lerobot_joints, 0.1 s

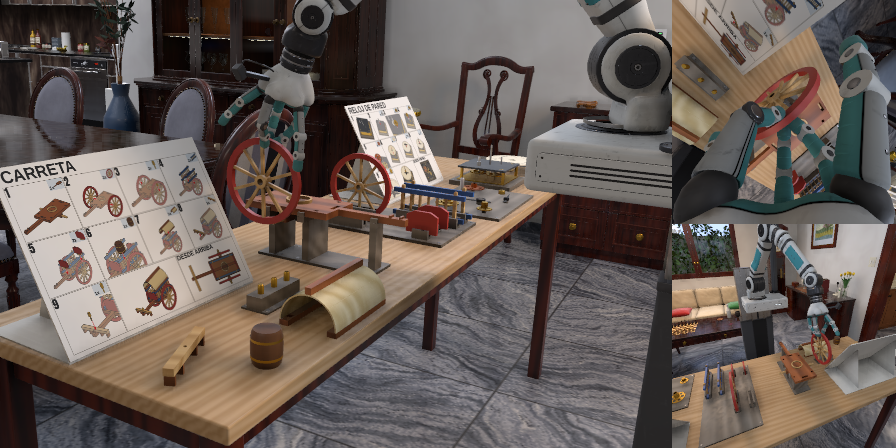R joints -18 27 102 -14 31 120, 662 167 1066, 37 -1 -93, -2 -100 1, 6, tips 0 -11 146, 91 -30 145, 6 9 147, -6 9 146, -90 -30 145. Torso joints 764. Base. Camera -82 1272 1276, 46 -85 -27, -88 -48 3
{"j1.pos": -18.4, "j2.pos": 27.2, "j3.pos": 102.2, "j4.pos": -14.5, "j5.pos": 30.6, "j6.pos": 120.4, "grip.pos": 4, "thumb_x.pos": 0.0, "thumb_y.pos": -11.3, "thumb_z.pos": 146.0, "index_x.pos": 91.0, "index_y.pos": -29.7, "index_z.pos": 144.7, "middle_x.pos": 6.1, "middle_y.pos": 8.7, "middle_z.pos": 146.6, "ring_x.pos": -6.1, "ring_y.pos": 8.7, "ring_z.pos": 146.3, "little_x.pos": -90.4, "little_y.pos": -29.7, "little_z.pos": 145.0, "t1.pos": 764.2, "forward.pos": 0.0, "left.pos": 0.0, "turn_left.pos": 0.0}

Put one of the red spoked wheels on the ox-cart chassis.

{"j1.pos": -17.7, "j2.pos": 30.9, "j3.pos": 103.7, "j4.pos": -16.4, "j5.pos": 25.2, "j6.pos": 122.2, "grip.pos": 3, "thumb_x.pos": 0.0, "thumb_y.pos": 10.8, "thumb_z.pos": 130.7, "index_x.pos": 90.8, "index_y.pos": -29.7, "index_z.pos": 144.8, "middle_x.pos": -5.3, "middle_y.pos": -8.6, "middle_z.pos": 133.2, "ring_x.pos": 5.0, "ring_y.pos": -8.2, "ring_z.pos": 133.3, "little_x.pos": -90.3, "little_y.pos": -29.7, "little_z.pos": 145.1, "t1.pos": 764.3, "forward.pos": -0.1, "left.pos": -0.1, "turn_left.pos": 0.0}
